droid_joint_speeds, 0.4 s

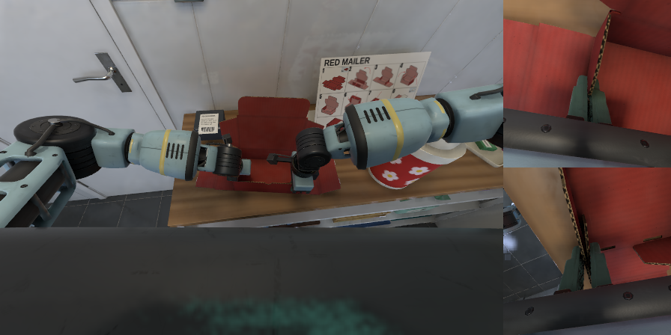R joints 117 31 -122 117 78 -63 0, 405 -140 53, 5 -2 -100, 100 -4 5, 10. L joints 98 22 -108 105 43 -72 93, 489 56 18, 45 -2 -89, -6 -100 0, 2. Torso joints 452. Base. Head 0 57. Camera 154 0 554, 54 0 -84, 0 -100 0

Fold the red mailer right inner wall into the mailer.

[0.08, 0.16, 0.02, -0.02, 0.11, -0.01, -0.21, 0.54, 0.00, -0.01, 0.00, -0.01, 0.01, -0.01, -0.01, 1.00, 0.000, 0.000, 0.000, 0.000, 0.00, 0.00]
